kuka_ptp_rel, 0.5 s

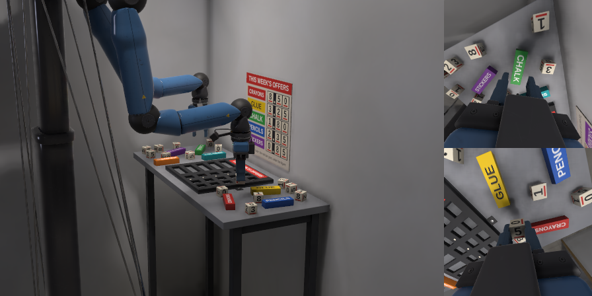R joints 4 1 97 0 -97 20, 441 -244 74, 1 0 -100, -41 -91 0, 29. L joints 16 22 70 0 -92 41, 550 347 83, 0 0 -100, 83 -55 0, 39. Torso joints 841. Base. Camera -440 -1949 663, 42 87 -25, 90 -43 1

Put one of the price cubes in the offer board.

R: PTP_REL {A1 -15.72, A2 -3.22, A3 5.61, A4 -0.17, A5 -2.90, A6 -4.07}
R: GRIP(24.2)
L: PTP_REL {A1 -0.08, A2 0.04, A3 -0.05, A4 -0.04, A5 0.01, A6 0.08}
